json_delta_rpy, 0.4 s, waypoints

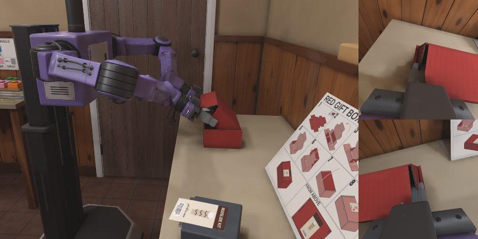R 577 -70 882, 87 3 -49, 2 -100 -2, 3. L 569 130 880, 87 5 -49, 7 -100 2, 3. Base. Camera 548 -1060 1245, -9 94 -34, 99 10 2

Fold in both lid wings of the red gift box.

{"right": {"position": {"x": 0.1, "y": 0.1, "z": -2.3}, "rotation": {"roll": -0.1, "pitch": 0.5, "yaw": 0.0}, "grip": 0.46}, "left": {"position": {"x": 0.6, "y": -0.8, "z": 0.0}, "rotation": {"roll": -0.1, "pitch": -0.1, "yaw": 0.0}, "grip": 0.06}, "base": {"forward": -0.1, "left": 0.0, "turn_left": 0.0}}
